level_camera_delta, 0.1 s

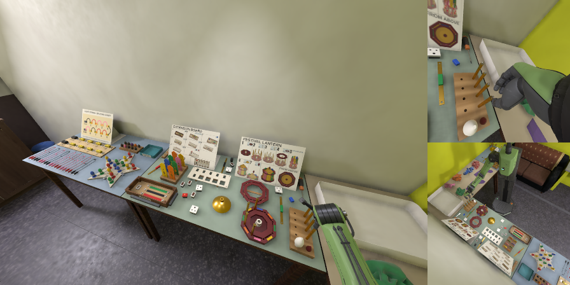R 465 661 305, 0 100 0, 90 0 44, 18, tips 15 30 124, 23 63 126, 6 64 125, -10 40 66. Base. Camera 1609, 0 58 82, 100 0 0

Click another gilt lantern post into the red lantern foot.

R500504500500499500501t500500500i500500500m500500500r500500500 B500500500
